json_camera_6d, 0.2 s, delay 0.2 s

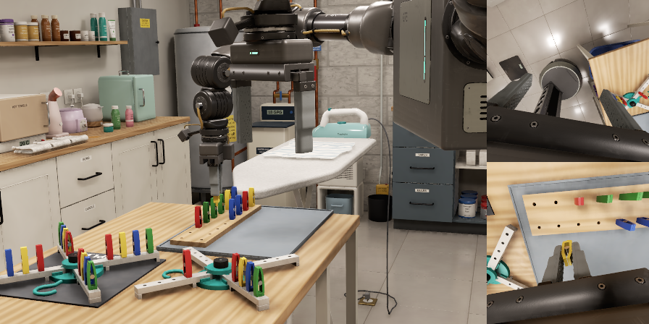R -66 68 1587, 3 98 18, 23 -18 96, 15. L 36 -30 819, 4 98 18, -58 -12 80, 110. Base. Camera 469, -3 -98 -17
{"right": {"position": [-0.066, 0.068, 1.587], "rotation": [-0.974, -0.012, 0.228, 0.226, -0.179, 0.958], "gripper": 0.015}, "left": {"position": [0.036, -0.030, 0.819], "rotation": [-0.812, 0.131, -0.569, -0.583, -0.123, 0.803], "gripper": 0.110}, "base": [0.000, 0.000, 0.000]}

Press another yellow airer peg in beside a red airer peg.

{"right": {"position": [-0.087, 0.075, 1.493], "rotation": [-0.999, 0.021, 0.037, 0.033, -0.179, 0.983], "gripper": 0.000}, "left": {"position": [0.036, -0.031, 0.819], "rotation": [-0.812, 0.131, -0.569, -0.583, -0.124, 0.803], "gripper": 0.110}, "base": [0.000, 0.000, 0.000]}
